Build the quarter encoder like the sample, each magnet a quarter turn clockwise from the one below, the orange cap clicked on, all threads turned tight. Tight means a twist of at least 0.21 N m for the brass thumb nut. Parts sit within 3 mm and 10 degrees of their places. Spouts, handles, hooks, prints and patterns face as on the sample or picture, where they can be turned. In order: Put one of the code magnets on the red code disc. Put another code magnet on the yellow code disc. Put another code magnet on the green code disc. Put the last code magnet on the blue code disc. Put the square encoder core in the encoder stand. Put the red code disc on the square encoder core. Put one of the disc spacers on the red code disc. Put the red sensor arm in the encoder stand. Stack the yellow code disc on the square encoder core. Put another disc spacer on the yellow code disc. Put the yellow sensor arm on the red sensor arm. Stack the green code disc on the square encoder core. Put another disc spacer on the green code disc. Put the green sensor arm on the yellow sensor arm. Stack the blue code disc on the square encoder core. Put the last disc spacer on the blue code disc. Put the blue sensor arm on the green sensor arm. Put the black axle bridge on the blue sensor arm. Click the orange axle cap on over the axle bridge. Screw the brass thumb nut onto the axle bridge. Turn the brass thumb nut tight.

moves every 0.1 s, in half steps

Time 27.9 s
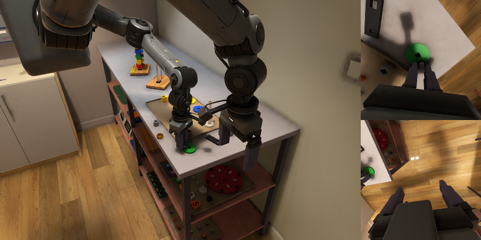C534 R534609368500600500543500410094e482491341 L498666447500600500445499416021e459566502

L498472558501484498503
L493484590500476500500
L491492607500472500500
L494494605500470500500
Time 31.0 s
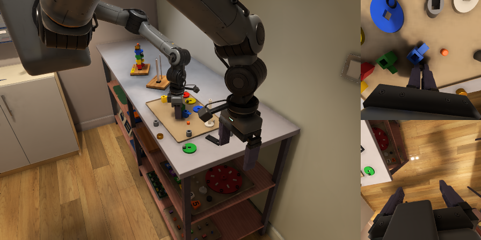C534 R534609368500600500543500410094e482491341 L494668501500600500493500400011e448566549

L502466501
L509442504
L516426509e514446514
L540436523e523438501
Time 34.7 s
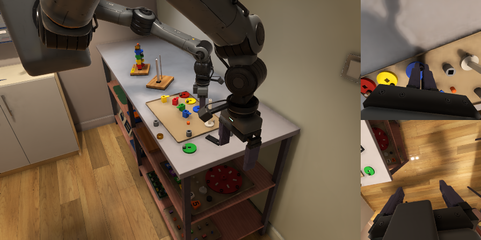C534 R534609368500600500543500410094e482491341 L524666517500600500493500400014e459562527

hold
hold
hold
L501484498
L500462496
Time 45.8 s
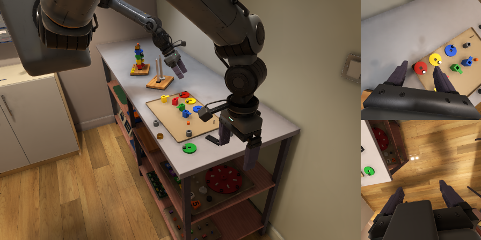C534 R534609368500600500543500410094e482491341 L502643559551585487475500403066e403544590

L515592478498500495500
L508576490e524538484
L501552498501500498500e518524488
L499526502
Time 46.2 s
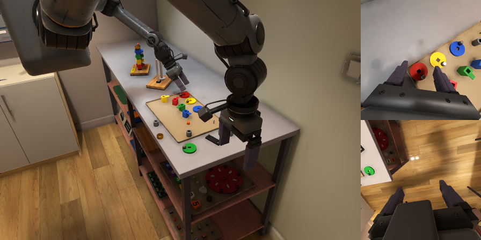C534 R534609368500600500543500410094e482491341 L503657557552584486475500403066e409553586

hold
hold
hold
hold
L504516500
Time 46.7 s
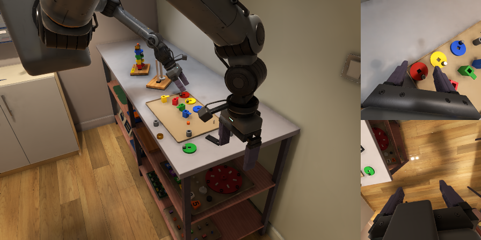C534 R534609368500600500543500410094e482491341 L504658557553584486475500403066e409553586

L508532497500498500500
L505538493
L501534498
L500524500
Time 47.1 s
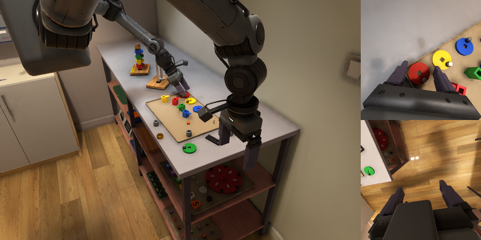C534 R534609368500600500543500410094e482491341 L504665557553584487476500403066e412558583

L498514499
L497508497
L496508494
L493508491
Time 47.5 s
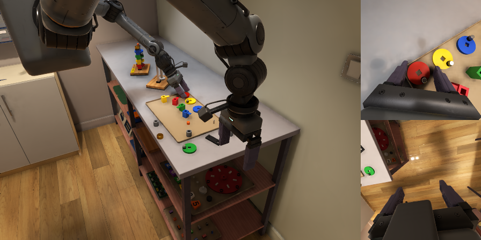C534 R534609368500600500543500410094e482491341 L504667556553584487476500403066e412559583

L490508487
L494504493
hold
L500500500500500500460
L500500500500500500460
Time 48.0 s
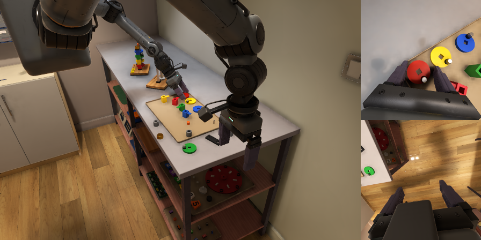C534 R534609368500600500543500410094e482491341 L503668554553584487476500403066e412560583

L500500500500500500460
hold
L500500500500500500460
L500500500500500500490
L500500500500500500490
L500500500500500500490
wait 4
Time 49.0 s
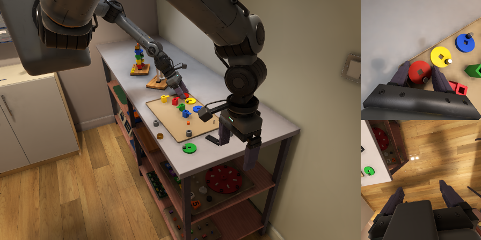C534 R534609368500600500543500410094e482491341 L503668554553584487476500403057e412560583

L498482499500504500500
L497460501500510500500
L494434510502518501500
L489416515500526500500
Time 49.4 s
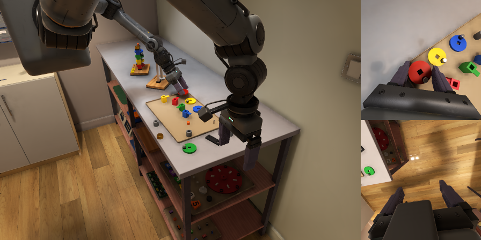C534 R534609368500600500543500410094e482491341 L502660555552584483469500405057e409555585

L480412527500530500500
L470416537500530500500
L462426549500530500500e453446520
L458436561499530502500e455452514
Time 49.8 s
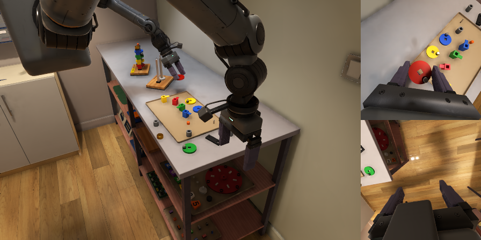C534 R534609368500600500543500410094e482491341 L496641563547584473448501414057e400542591

L455446568499528502500e459464511
L451456573500526500500e462466508
L448460574500524500500e465472505
L449460577500524500500
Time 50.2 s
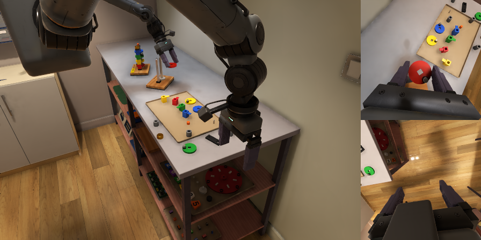C534 R534609368500600500543500410094e482491341 L486632577541584464434501425057e391535593

L447464576499526502500
L448462574499526502500
L448462574500526500500
L452470571500526500500
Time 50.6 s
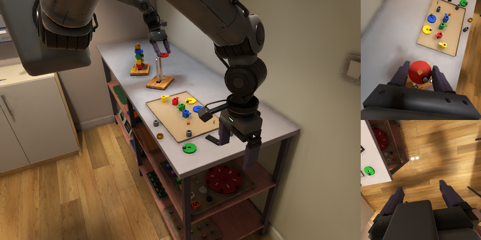C534 R534609368500600500543500410094e482491341 L475623593533584457420500439057e388530593

L467496549501522503500
L484518524501516503500
L495520507
L499508502500502500500
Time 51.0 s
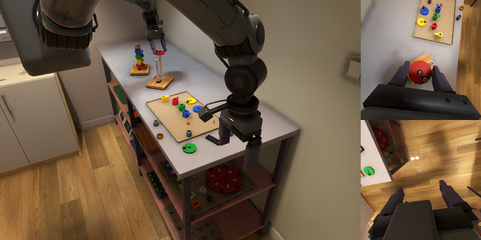C534 R534609368500600500543500410094e482491341 L468623602526584452412500452057e394529592

hold
hold
L501514498507502503500
L501524498515502506500
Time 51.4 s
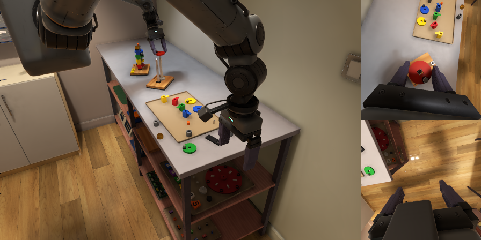C534 R534609368500600500543500410094e482491341 L468624603525585454412500452057e394529592

L502528496516502509500
L501526498516502509500
L501520498513500505500
L500512500
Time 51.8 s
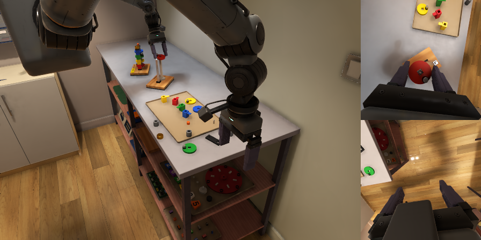C534 R534609368500600500543500410094e482491341 L468630602520591464412500453057e396529592

L498506504504496502500
L498506506506492502500
L498506506506492500500
L496504505
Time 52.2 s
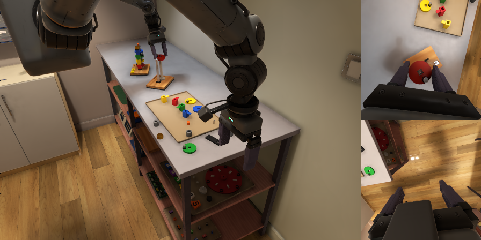C534 R534609368500600500543500410094e482491341 L468630602520592468414501450057e395529592

L496504505496510500500
L494504504487520499500
L498502506480510492500
L498502504477494488500
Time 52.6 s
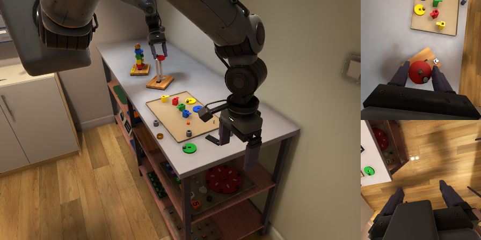C534 R534609368500600500543500410094e482491341 L468631603520588457410499457057e399531591

L498502504484492491500
hold
hold
hold
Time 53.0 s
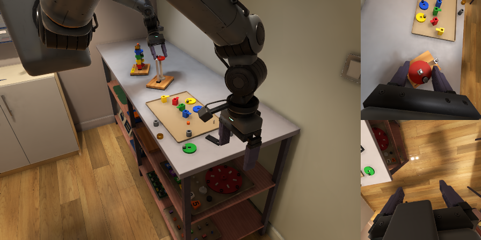C534 R534609368500600500543500410094e482491341 L468631603525584452411500454057e398533592

L499518502
L499540502
L499560502
L500570500
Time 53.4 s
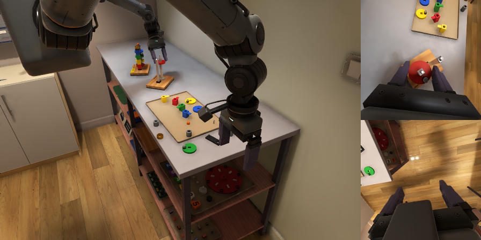C534 R534609368500600500543500410094e482491341 L468639603525584451411499454057e400538591

L500574500
L500574500
L500570500
L501562498
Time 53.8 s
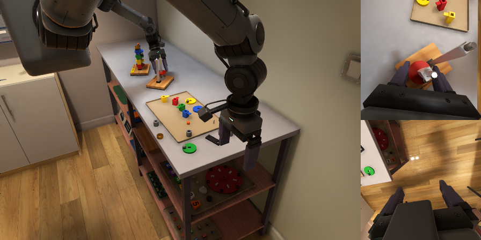C534 R534609368500600500543500410094e482491341 L468655603524584451411499454057e406549588

L501542498
L500524500501500498510
L499510502
hold
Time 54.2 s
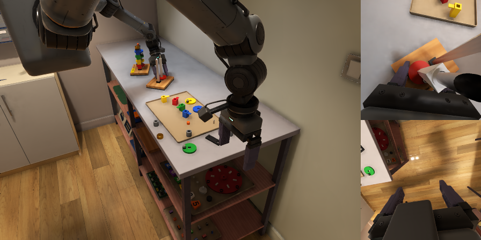C534 R534609368500600500544500410094e482491341 L468662603525584452411500454059e408554586

hold
hold
hold
L500480500
L500454500
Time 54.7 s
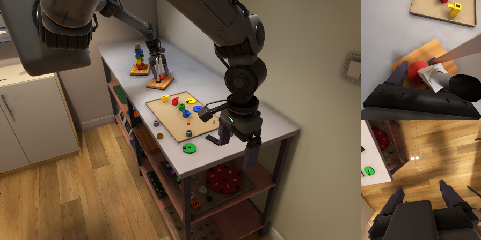C534 R534609368500600500543500410094e482491341 L468660602525584452411500454067e407552587

L501424503
L500404500
L500394500
L498392499
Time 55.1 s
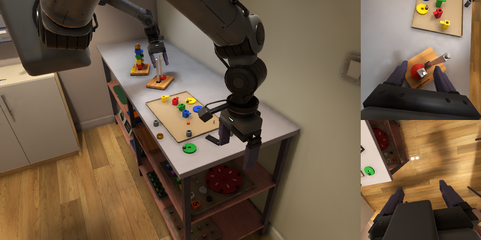C534 R534609368500600500543500410094e482491341 L468640603526584452411501454067e400538591

L499392497499500502500
L501402487499498502464
L501448451499492502500
L501498414499484502500
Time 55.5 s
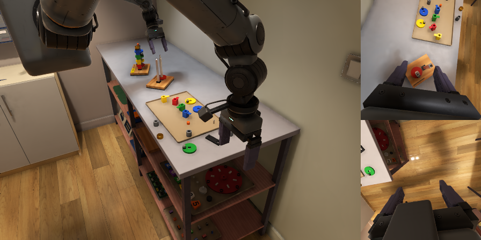C534 R534609368500600500543500410094e482491341 L468621598526584453413500451067e390529593

L501522397500480500500
L501524397503480499500
L501526397502480501500e466512499
L501528397500480500500e481506499
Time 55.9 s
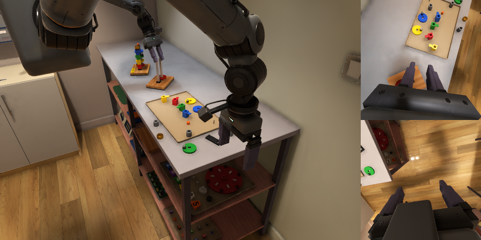C534 R534609368500600500543500410094e482491341 L468627575532585459421500438031e379532593

L502526399500482500500e493512497
L499528398500482500500e502514501
L499528396500480500500e513518501
L500526399501480503500e526518500
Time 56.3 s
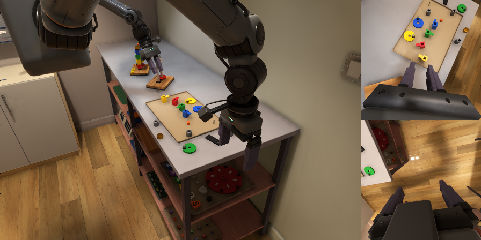C534 R534609368500600500543500410094e482491341 L468633552538586465432500427031e379535593

L500526399502482501500e539520499
L500526399500482500500e551520497
L499530398499480502500
L500528399502480501500
